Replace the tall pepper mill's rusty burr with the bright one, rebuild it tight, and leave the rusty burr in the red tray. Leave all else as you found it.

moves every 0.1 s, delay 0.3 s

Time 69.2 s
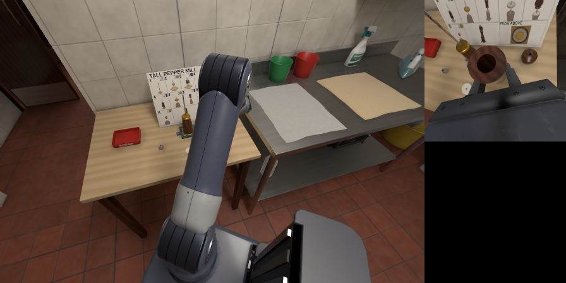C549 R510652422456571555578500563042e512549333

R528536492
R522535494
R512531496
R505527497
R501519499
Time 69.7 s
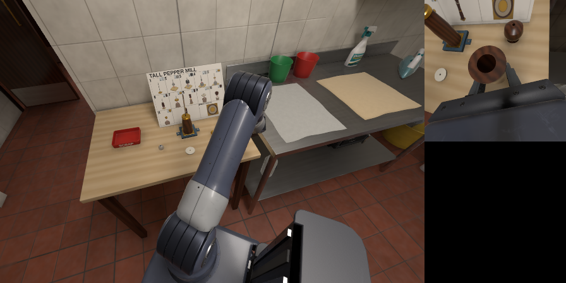C549 R527672417456571555578500563042e526563340

R500510499
hold
R499502499
hold
hold
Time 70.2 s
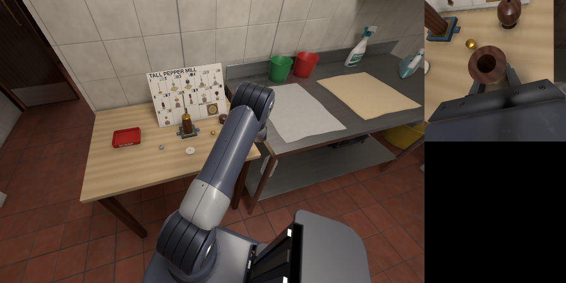C549 R530683416456571555578500562042e531572344

R499502499500500500524
hold
hold
hold
hold
hold
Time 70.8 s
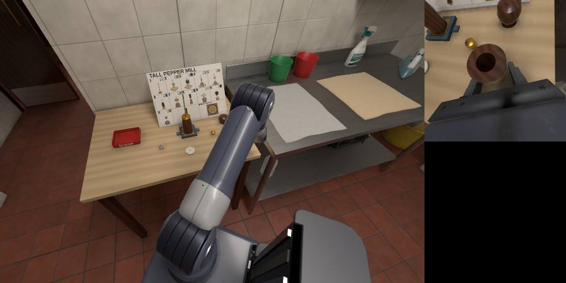C549 R530684416456571555578500562062e531572344

R502495496
R507488491
R512479485
R515473479
R512470479
R503470485
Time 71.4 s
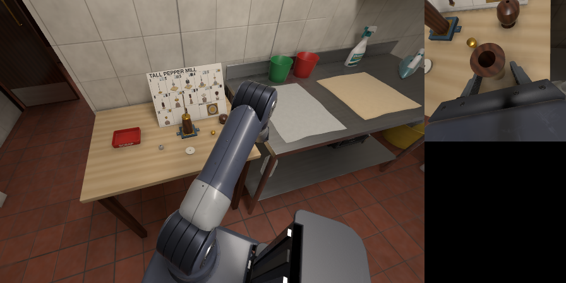C549 R532680414456571555578500562066e532570342

R488471494500499500494
R473472503
R461475509
R454479512
R451484513
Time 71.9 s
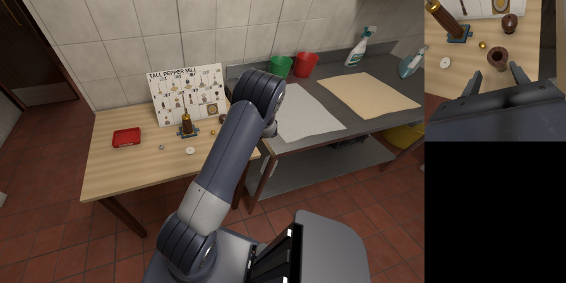C549 R532664407456571555578500563061e530557332

R450488513
R449491513
R449491513
R450491513
R450491513
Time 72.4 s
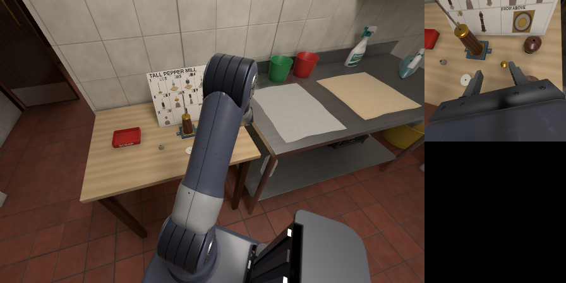C549 R507655414456571555578500563060e514549332

R457493511
R466494509
R480496505
R492498501
hold
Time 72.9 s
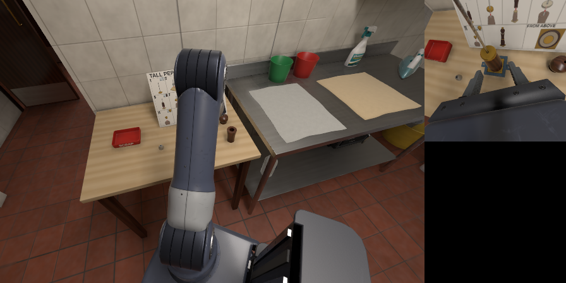C549 R482651421456571555578500563060e500547333

hold
R494504507
R488509514
R484512518
R484511518
R488508514
